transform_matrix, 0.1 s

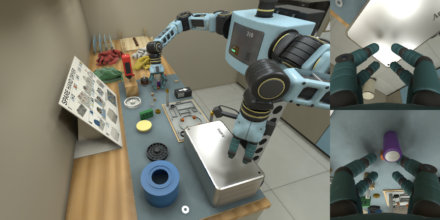R 454 -238 897, 3 32 -95, -100 9 0, 26, tips 19 -21 131, 19 21 131, -19 21 131, -19 -21 131. L 382 414 1043, 0 0 -100, -72 -70 0, 19, tips 19 18 131, 19 -18 131, -19 -17 131, -19 17 131. Base. Camera 655 659 1440, -20 -76 -62, -96 28 -3
right matrix: -0.090 -0.996 0.028 0.454 -0.943 0.094 0.318 -0.238 -0.319 0.003 -0.948 0.897; gripper: 0.026; thumb: 0.019 -0.021 0.131; index: 0.019 0.021 0.131; middle: -0.019 0.021 0.131; ring: -0.019 -0.021 0.131
left matrix: 0.697 -0.717 -0.001 0.382 -0.717 -0.697 0.004 0.414 -0.004 -0.002 -1.000 1.043; gripper: 0.019; thumb: 0.019 0.018 0.131; index: 0.019 -0.018 0.131; middle: -0.019 -0.017 0.131; ring: -0.019 0.017 0.131
base: 0.000 0.000 0.000

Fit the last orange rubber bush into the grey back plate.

right matrix: -0.090 -0.996 0.029 0.453 -0.943 0.094 0.318 -0.238 -0.319 0.001 -0.948 0.893; ring: -0.019 -0.021 0.132
left matrix: 0.697 -0.717 -0.002 0.383 -0.717 -0.697 0.003 0.414 -0.004 -0.001 -1.000 1.043; thumb: 0.019 0.017 0.131
